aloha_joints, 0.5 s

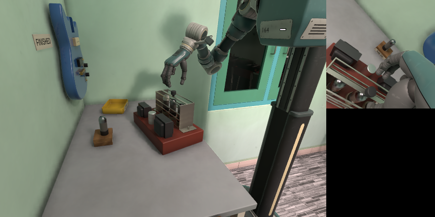R joints 11 36 -23 137 26 -91 27, 415 -116 1026, 1 -1 -100, 96 29 0, 51, tips 15 14 124, 24 80 125, 6 80 125, -10 41 66, -21 39 60. Torso joints 828. Base. Camera 621 573 1220, -20 -89 -40, -98 22 0
[0.186, 0.627, -0.397, 2.398, 0.456, -1.594, 0.477, 0.53, 0.015, 0.014, 0.124, 0.024, 0.080, 0.125, 0.006, 0.080, 0.125, -0.010, 0.041, 0.066, -0.021, 0.039, 0.060, 0.828, 0.000, 0.000, 0.000]

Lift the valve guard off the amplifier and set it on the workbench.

[0.110, 0.641, -0.403, 2.352, 0.412, -1.484, 0.457, 0.39, 0.015, 0.021, 0.124, 0.024, 0.072, 0.125, 0.006, 0.073, 0.125, -0.010, 0.041, 0.066, -0.020, 0.039, 0.060, 0.828, 0.000, 0.000, 0.000]
